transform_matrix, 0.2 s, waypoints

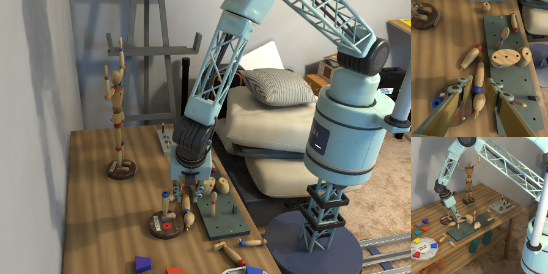R 736 186 86, -8 -38 -92, -97 22 0, 40. Camera 1000 1130 889, -27 -82 -50, -96 28 7
matrix: -0.206 -0.975 -0.084 0.736 -0.900 0.222 -0.376 0.186 0.385 -0.002 -0.923 0.086; gripper: 0.040

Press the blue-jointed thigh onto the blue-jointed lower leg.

matrix: -0.210 -0.974 -0.081 0.735 -0.902 0.226 -0.368 0.185 0.377 -0.004 -0.926 0.082
